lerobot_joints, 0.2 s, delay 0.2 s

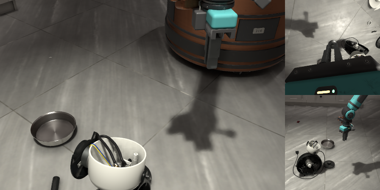R joints -21 41 103 4 32 64, 799 296 410, 4 6 -100, 72 69 7, 12. Camera 1340 536 754, -62 -49 -61, -62 78 0
{"j1.pos": -21.2, "j2.pos": 41.1, "j3.pos": 103.5, "j4.pos": 4.2, "j5.pos": 31.8, "j6.pos": 64.1, "grip.pos": 10}

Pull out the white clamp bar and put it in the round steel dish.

{"j1.pos": -17.2, "j2.pos": 46.1, "j3.pos": 94.2, "j4.pos": 4.2, "j5.pos": 34.1, "j6.pos": 80.7, "grip.pos": 10}
